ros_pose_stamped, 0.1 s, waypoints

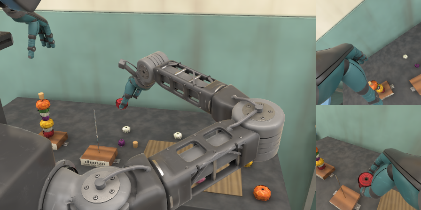R 572 -101 235, -9 49 -87, 98 18 0, 18, tips 15 24 124, 15 69 125, 6 44 65, -10 42 57. L 545 148 414, 0 0 -100, -100 0 0, 96, tips 15 12 123, 21 -106 124, 4 -106 125, -13 -107 122. Base. Camera -303 -411 681, 88 19 -44, 21 -98 -1
right_pose: {position: {x: 0.5721, y: -0.1006, z: 0.2354}, orientation: {x: -0.618, y: -0.743, z: -0.166, w: 0.196}}
right_gripper: {position: 0.0176}
right_thumb: {thumb_x: 0.0152, thumb_y: 0.0237, thumb_z: 0.1242}
right_index: {index_x: 0.0154, index_y: 0.0685, index_z: 0.1253}
right_middle: {middle_x: 0.0062, middle_y: 0.0440, middle_z: 0.0651}
right_ring: {ring_x: -0.0099, ring_y: 0.0421, ring_z: 0.0572}
left_pose: {position: {x: 0.5450, y: 0.1481, z: 0.4140}, orientation: {x: -0.707, y: 0.707, z: 0.000, w: 0.000}}
left_gripper: {position: 0.0960}
left_thumb: {thumb_x: 0.0151, thumb_y: 0.0120, thumb_z: 0.1231}
left_index: {index_x: 0.0211, index_y: -0.1057, index_z: 0.1242}
left_middle: {middle_x: 0.0040, middle_y: -0.1062, middle_z: 0.1253}
left_ring: {ring_x: -0.0125, ring_y: -0.1069, ring_z: 0.1215}
base: {forward: 0.0000, left: 0.0000, turn_left: 0.000}

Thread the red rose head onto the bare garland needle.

right_pose: {position: {x: 0.5654, y: -0.0620, z: 0.2354}, orientation: {x: -0.619, y: -0.743, z: -0.166, w: 0.196}}
right_gripper: {position: 0.0032}
right_thumb: {thumb_x: 0.0152, thumb_y: 0.0315, thumb_z: 0.1234}
right_index: {index_x: 0.0163, index_y: 0.0609, index_z: 0.1238}
right_middle: {middle_x: 0.0062, middle_y: 0.0440, middle_z: 0.0650}
right_ring: {ring_x: -0.0098, ring_y: 0.0413, ring_z: 0.0579}
left_pose: {position: {x: 0.5450, y: 0.1484, z: 0.4141}, orientation: {x: -0.707, y: 0.707, z: 0.000, w: 0.000}}
base: {forward: -0.0004, left: 0.0000, turn_left: 0.000}
